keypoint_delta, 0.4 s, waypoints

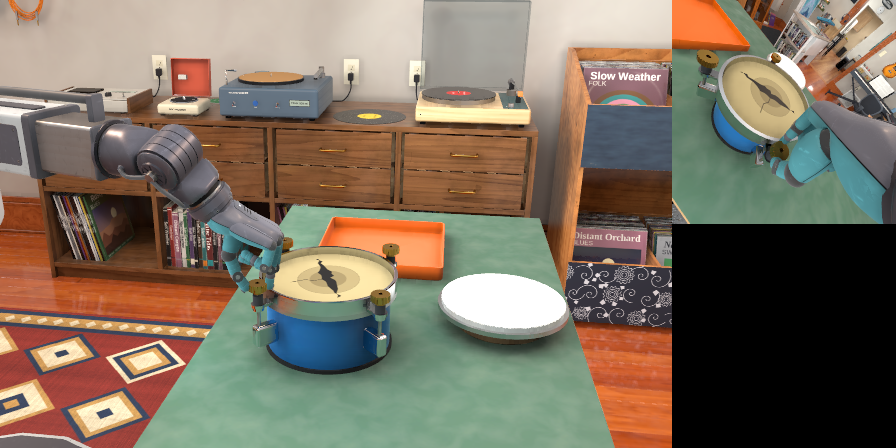R -116 450 961, 0 100 -1, 98 0 18, 4, tips 14 29 122, 15 65 123, 7 32 73, -8 28 66, -17 30 57. Base. Camera 592, 0 35 94, 100 0 0

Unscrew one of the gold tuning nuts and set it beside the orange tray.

R500496501512500493493499512t503515495i502487497m500501498r500501498l500501500 B500500500
